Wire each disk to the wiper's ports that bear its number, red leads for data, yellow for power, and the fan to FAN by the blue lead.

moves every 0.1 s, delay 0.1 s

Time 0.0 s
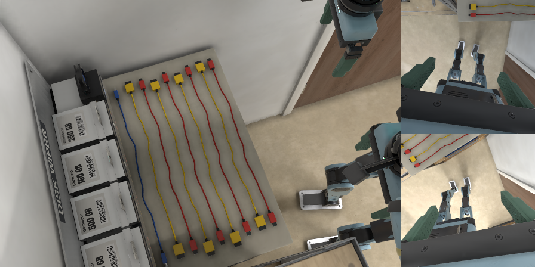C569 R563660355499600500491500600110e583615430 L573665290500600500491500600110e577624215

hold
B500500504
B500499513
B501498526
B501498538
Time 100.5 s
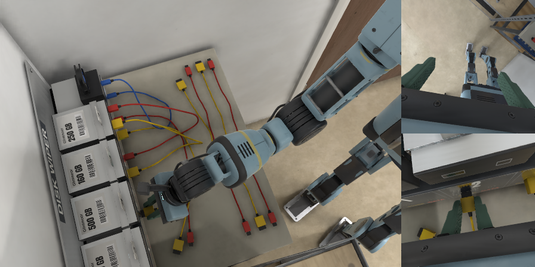C569 R467748290446582481468501595022e561718341 L620665231500600500433500574110e679631188

R489502497
R486502496
R484503495
R484503495
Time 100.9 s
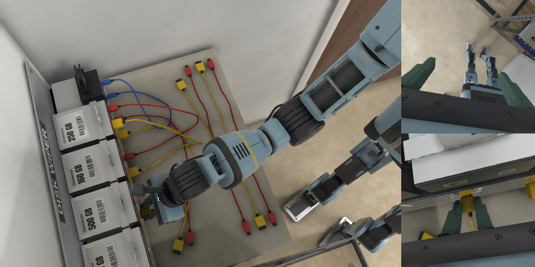C569 R465748289447583482468501595023e558716340 L620665231499600500433500574110e679631188

R485503496
hold
hold
R492502498
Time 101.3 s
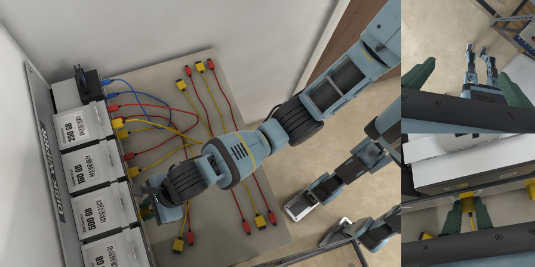C569 R465748289448584482468500595023e557715339 L621665232499600500433500574110e679631188

R497501499
R500501500
R501501500
hold
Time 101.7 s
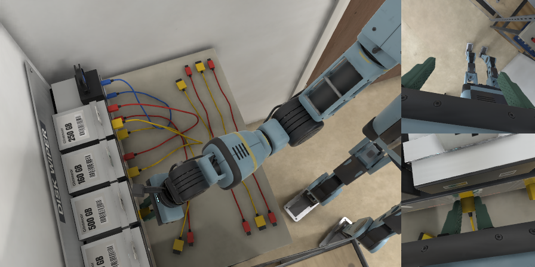C569 R465748289447583481468501595022e559717340 L619665231500600500433500574110e679631188

R501500500
hold
hold
R501500500500500500510
hold
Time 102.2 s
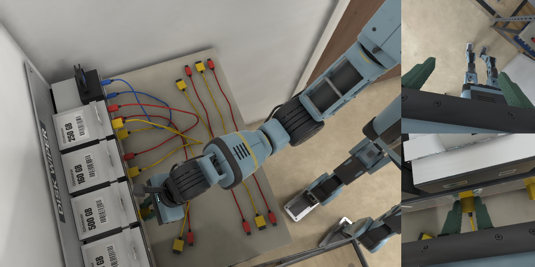C569 R465748289446582481468501595022e559717340 L619665231500600500433500574110e679631188

hold
hold
hold
R502496501
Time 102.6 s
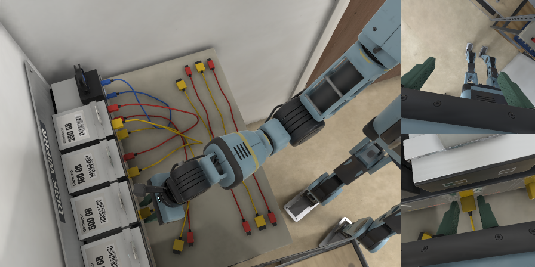C569 R465748289446582481468501595032e559717341 L620665231500600500433500574110e679631188

R504490502
R508481503
R513472504500500500496
R517464505
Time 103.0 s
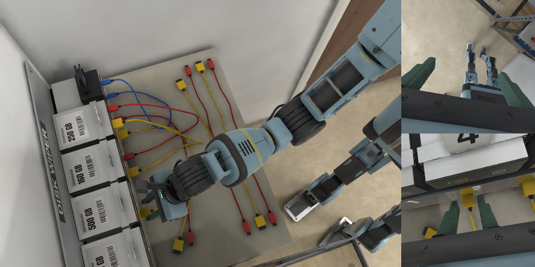C569 R468742290446582481468501595032e560718341 L619665231500600500433500574110e679631188

R521460505500498500495
R524466503500492500500
R527475500500485499500
R530486496501477499500
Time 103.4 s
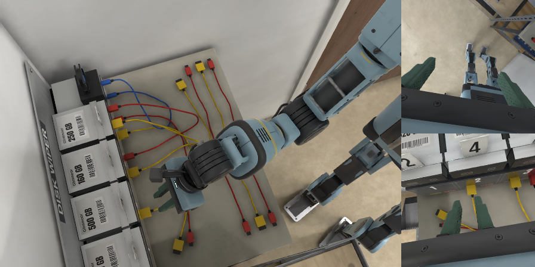C569 R478726292448582476460501592024e562719342 L620665231500600500433500574110e679631188

R533496493501470500500
R535503492500467500500
R536506492500466500500
R537509492500465499500
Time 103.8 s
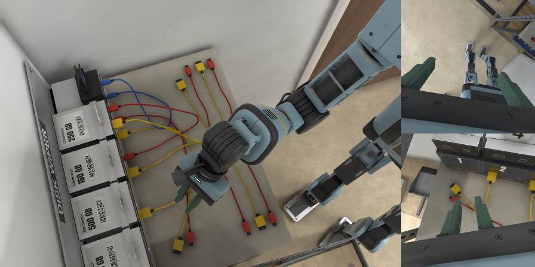C569 R492725290462582456424500565024e565722350 L620665231500600500433500574110e679631188

R537512493500465499500
R537515493500466499500
R537518494500466500500
R537521495500466500500e502501514
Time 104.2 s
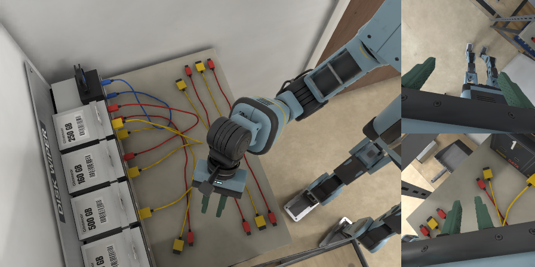C569 R508730287489582444402500519024e566724360 L620665231500600500433500574110e679631188

R536523496500468499500e503501510
R534527497500473499500
R530530497500479500500
R522526498500487500500
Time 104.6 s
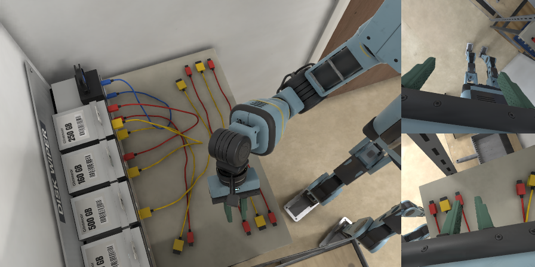C569 R524741285515582445403500474024e567725365 L619665231500600500433500574110e679631188

R512518499500495500500
R506510500
hold
R500500500
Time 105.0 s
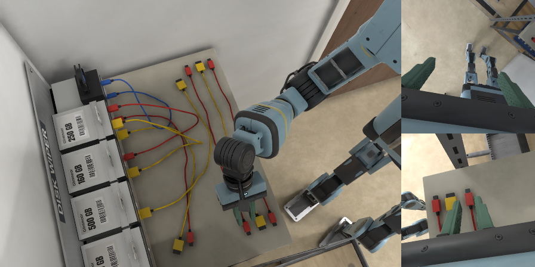C569 R529748285519582446406500467024e570726368 L620665231500600500433500574110e679631188

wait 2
R500502498
R500505497
R500509495
R501512494500501500500
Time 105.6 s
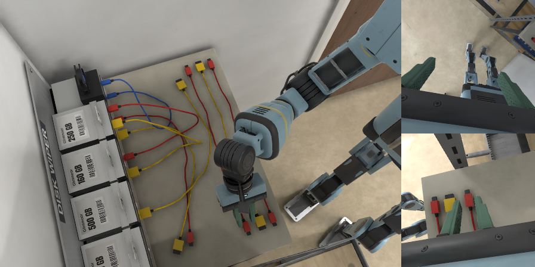C569 R529749284519582446406500467024e570726367 L620665231500600500433500574110e679631188

R501512495
R501510497
R500507499
R500504500
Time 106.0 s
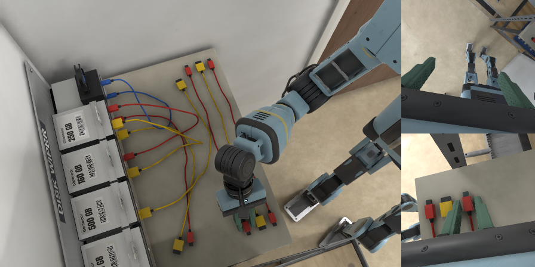C569 R529754282519582446405500468024e571726367 L620665231500600500433500574110e679631188

hold
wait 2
R500500500500500500476
hold
hold
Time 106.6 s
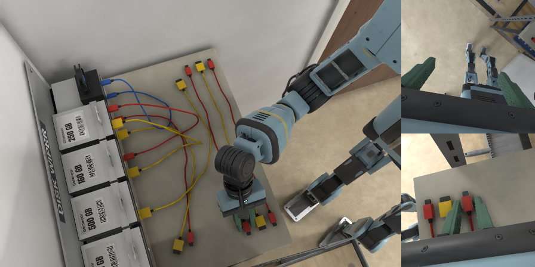C569 R529755282518582446405500468023e572726367 L620665231500600500433500574110e679631188

hold
R500497500
R500493500
R498483500500504500500e501501496
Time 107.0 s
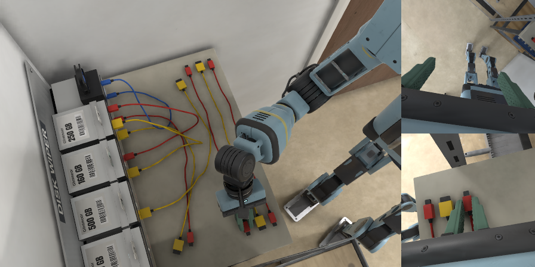C569 R529754282519582446405500468015e572726367 L619665231500600500433500574110e679631188

R494472500500510500500
R490464502500517500500
R485459503500524500500
R482460504500530500500
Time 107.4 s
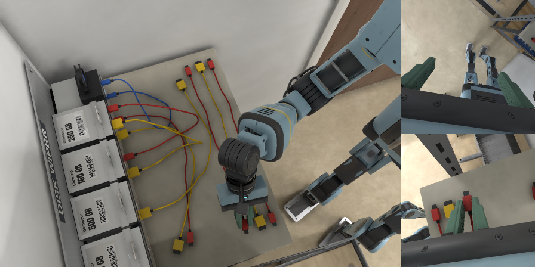C569 R527743282510582444402500482015e572727365 L620665231500600500433500574110e679631188

R481463505500532500500e506501482
R480472506500533500500e508501480
R480481507500533500500e508501482
R481490508500533500500e510501484
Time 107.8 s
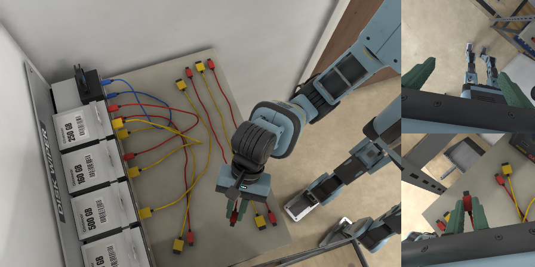C569 R519728285484582445404500529015e574727358 L620665231500600500433500574110e679631188

R481496508500532501500e511501483
R481499508500532501500
R482501509500533500500
R479499510500531500500
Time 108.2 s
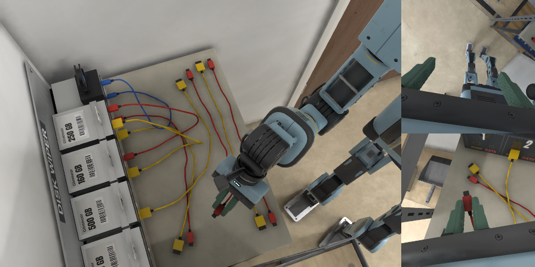C569 R510725288460582460430501571015e579727351 L619665231500600500433500574110e679631188

R473500513501526501500
R465501516501519501500
R457502518500511500500
R454510518500505500500
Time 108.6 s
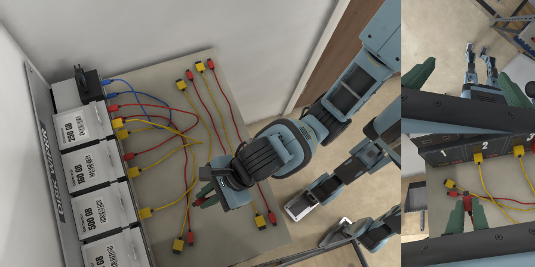C569 R498725293447582479463500593015e577725344 L620665231500600500433500574110e679631188

R458522517
R464534514
R470542510
R474541506
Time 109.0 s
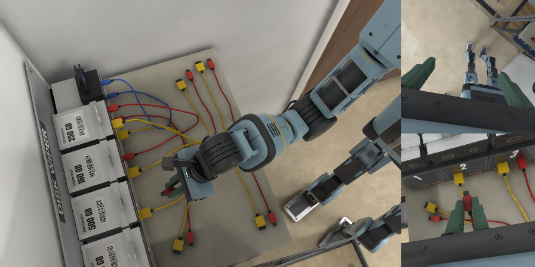C569 R480734300446582482468500595015e569723347 L619665231500600500433500574110e679631188

R476532502
R481519499
R487510497
R493504498
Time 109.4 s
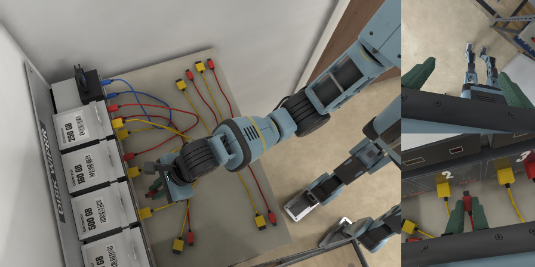C569 R469748301446582481468500595015e564722348 L619665231500600500433500574110e679631188

hold
hold
hold
R498498501
R496496501
